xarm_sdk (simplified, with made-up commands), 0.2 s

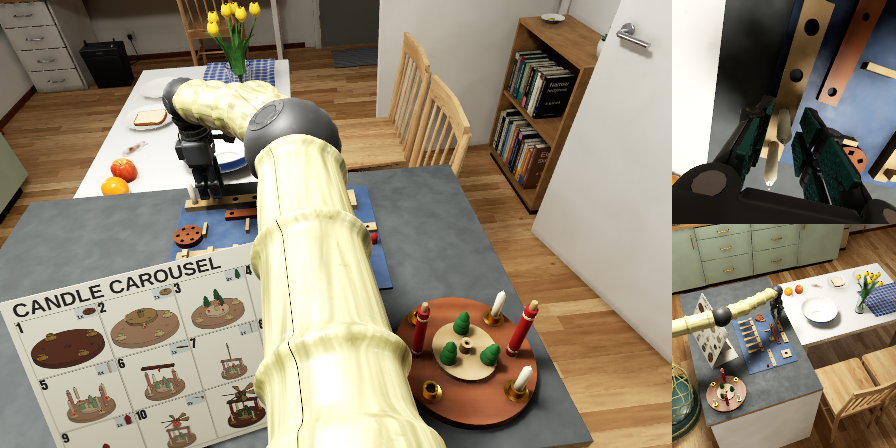R 991 50 69, 0 0 -100, -100 -3 0, 31. Base. Camera 158 -214 698, 73 -3 -69, -8 -100 -4
arm.set_servo_cartesian([991.2, 49.7, 68.9, 179.8, 0.1, -88.4])
arm.set_gripper_position(236)
base.move(0.0, 0.0, 0.0)

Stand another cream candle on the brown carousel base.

arm.set_servo_cartesian([991.7, 49.6, 69.1, 179.8, 0.1, -88.4])
arm.set_gripper_position(54)
